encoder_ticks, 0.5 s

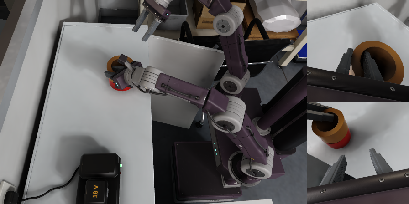R joints 38 22 59 39 88 108, 495 -323 455, 52 38 -76, 59 -81 0, 56. L joints -24 35 56 27 42 145, 608 -146 416, 55 -58 -60, -73 -69 0, 26. Torso joints 551. Camera 529 431 1147, -9 -51 -85, -100 4 8
2483,2295,2717,2486,3044,3278,56,1773,2445,2682,2357,2526,3697,26,551

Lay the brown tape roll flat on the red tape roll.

2483,2296,2716,2486,3044,3278,56,1770,2441,2692,2355,2514,3696,56,551
